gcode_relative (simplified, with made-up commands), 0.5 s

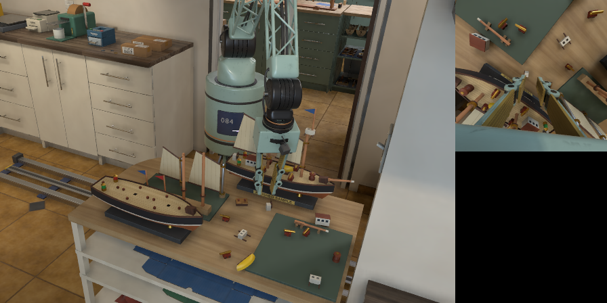R 708 202 900, -13 -5 -99, 28 -96 1, 33. Base. Camera 1814 217 1635, -87 -12 -49, -16 99 4

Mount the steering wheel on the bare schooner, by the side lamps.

G91 G1 X-8.6 Y14.1 Z-23.5 A0.2 B0.0 C-0.5 S32.8
